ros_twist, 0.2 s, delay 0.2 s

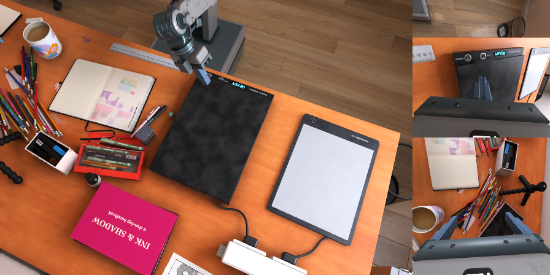R 719 -247 948, 19 25 -95, 97 9 22, 110. L 495 320 816, 6 48 -88, 11 87 48, 0. Camera 969 563 1622, -34 -19 -92, -40 92 -4

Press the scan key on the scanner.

right_twist: {linear: {x: 0.001, y: 0.001, z: 0.000}, angular: {x: 0.00, y: 0.00, z: 0.00}}
right_gripper: {position: 0.110}
left_twist: {linear: {x: -0.028, y: 0.014, z: -0.001}, angular: {x: 0.00, y: 0.00, z: 0.00}}
left_gripper: {position: 0.000}
